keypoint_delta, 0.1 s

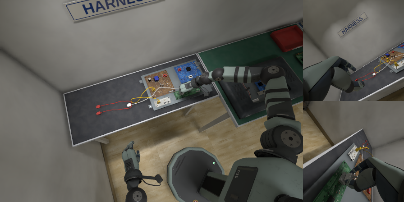R 214 938 413, -8 98 17, -96 -3 -27, 8, tips 11 24 104, 13 52 106, 6 38 53, -8 37 47. L -63 691 41, 8 86 50, 46 41 -79, 21, tips 13 -16 104, 13 -63 105, 5 -37 62, -8 -34 55. Base. Camera 985, 1 94 35, 100 -1 0

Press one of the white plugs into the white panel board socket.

R501508502496501495512502501t505525490i505475489m500500500r500499501 L499500501498499504502503497t500500500i500500500m500500500r500500501 B500500500
